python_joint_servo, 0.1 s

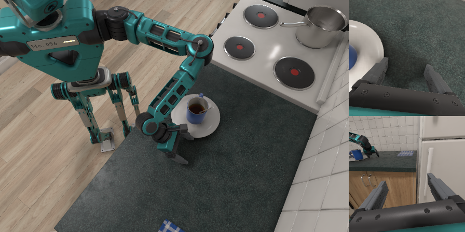R joints -17 45 29 110 -58 63 -74, 412 -323 103, 59 80 -12, 81 -58 13, 94. L joints 92 57 -108 109 -131 94 119, 483 379 25, 31 59 -75, 89 -46 0, 86. Torso joints 200. Camera 691 279 775, -42 10 -90, 21 98 1
right.servo_j([-0.291, 0.782, 0.509, 1.912, -1.008, 1.101, -1.289])
right.gripper.move(0.094)
left.servo_j([1.614, 0.994, -1.881, 1.909, -2.286, 1.646, 2.078])
left.gripper.move(0.086)
torso.move(0.200)

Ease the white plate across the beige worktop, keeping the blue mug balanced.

right.servo_j([-0.293, 0.780, 0.509, 1.912, -1.009, 1.101, -1.292])
left.servo_j([1.627, 1.049, -1.904, 1.971, -2.297, 1.647, 2.087])
torso.move(0.201)
